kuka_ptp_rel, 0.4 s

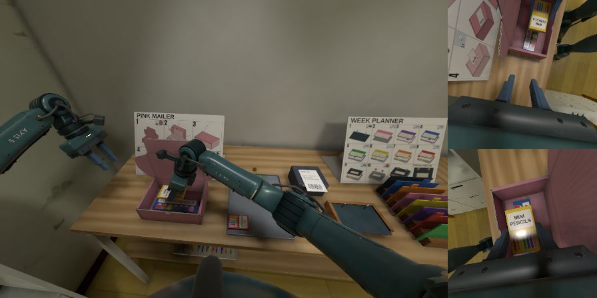R joints 53 -5 -57 72 -128 80 -23, 481 149 106, 7 45 -89, 99 -15 0, 54. L joints 69 49 -52 65 -91 103 -86, 537 356 208, -5 -34 -94, -99 16 0, 32. Torso joints 430. Base. Head -4 38. Camera 116 -6 571, 79 -6 -61, -7 -100 0

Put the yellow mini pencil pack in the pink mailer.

R: PTP_REL {A1 3.11, A2 -7.06, A3 -0.74, A4 -11.11, A5 -0.25, A6 -3.55, A7 -1.12}
R: GRIP(47.0)
